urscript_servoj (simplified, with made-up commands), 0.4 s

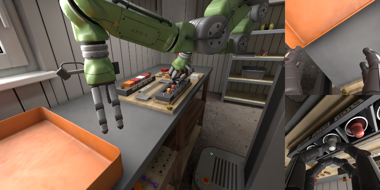R joints -59 12 9 87 104 136 126, 387 112 919, 34 -23 -91, 58 81 1, 10, tips 17 -13 145, 18 13 145, -18 5 142, -18 -4 142. L joints 50 34 1 76 124 143 -141, 411 596 968, 0 0 -100, 83 -56 0, 126, tips 18 74 147, 18 -74 147, -18 -74 147, -18 74 147. Torso joints 818. Base. Camera 143 801 1152, 52 -75 -40, -83 -55 -6
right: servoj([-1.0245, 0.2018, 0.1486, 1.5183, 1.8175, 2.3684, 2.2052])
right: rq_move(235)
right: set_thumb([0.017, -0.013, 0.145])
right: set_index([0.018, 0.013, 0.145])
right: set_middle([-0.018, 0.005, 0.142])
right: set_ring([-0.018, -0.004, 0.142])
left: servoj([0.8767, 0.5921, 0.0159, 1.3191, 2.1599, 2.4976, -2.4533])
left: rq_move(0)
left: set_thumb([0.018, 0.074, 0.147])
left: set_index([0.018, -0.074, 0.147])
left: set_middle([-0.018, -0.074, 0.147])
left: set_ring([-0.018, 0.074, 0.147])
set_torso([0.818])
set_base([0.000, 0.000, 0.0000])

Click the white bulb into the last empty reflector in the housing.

right: servoj([-1.0247, 0.2097, 0.1453, 1.5086, 1.8258, 2.3601, 2.2127])
right: rq_move(254)
right: set_thumb([0.018, 0.019, 0.126])
right: set_index([0.019, -0.032, 0.112])
right: set_middle([-0.018, -0.031, 0.114])
right: set_ring([-0.018, 0.032, 0.114])
left: servoj([0.8763, 0.6012, 0.0116, 1.3086, 2.1654, 2.4901, -2.4475])
set_torso([0.817])
